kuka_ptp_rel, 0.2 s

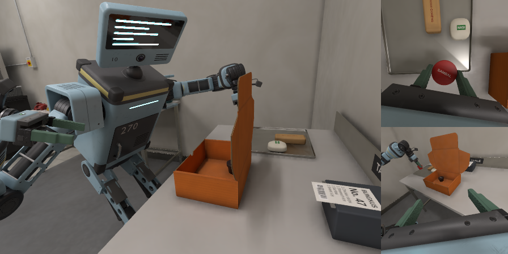R joints 23 48 67 133 -60 89 -21, 330 -379 242, 61 72 -34, 77 -63 4, 110. L joints 126 56 -79 110 -96 92 49, 542 281 127, 27 -2 -96, -7 -100 0, 56. Torso joints 312. Base. Camera 828 -599 376, -54 78 -30, 83 55 -8

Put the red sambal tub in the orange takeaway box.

R: PTP_REL {A1 -0.39, A2 -0.83, A3 -0.32, A4 0.22, A5 -0.47, A6 0.19, A7 -0.58}
L: PTP_REL {A1 0.81, A2 -5.75, A3 -0.46, A4 0.70, A5 -0.06, A6 1.12, A7 6.87}
L: GRIP(53.2)
SET_torso({t1 5.3})
